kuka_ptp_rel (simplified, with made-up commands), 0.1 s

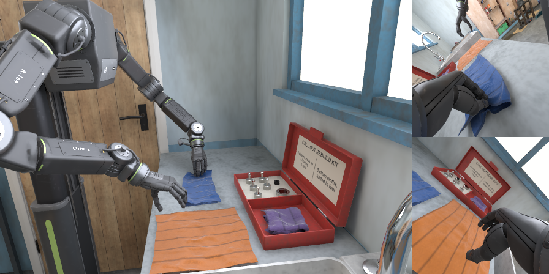R joints -31 50 -32 122 -35 -45 79, 296 -232 117, 21 0 -98, 98 0 21, 53, tips 13 6 105, 18 72 106, 3 73 106, -11 73 103, -23 74 92. L joints 30 40 -73 65 118 -43 -104, 388 177 21, 0 -14 -99, 0 99 -14, 0, tips 13 -32 104, 19 -43 106, 6 -43 107, -10 -38 102, -24 -40 92. Torso joints 936. Base. Camera 348 -926 514, 8 96 -28, 99 -9 -5

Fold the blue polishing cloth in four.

R: PTP_REL {A1 0.04, A2 -0.01, A3 -0.01, A4 -0.03, A5 0.05, A6 0.01, A7 -0.03}
R: GRIP(53.2)
L: PTP_REL {A1 0.39, A2 0.31, A3 -0.45, A4 0.98, A5 -0.76, A6 0.54, A7 1.21}
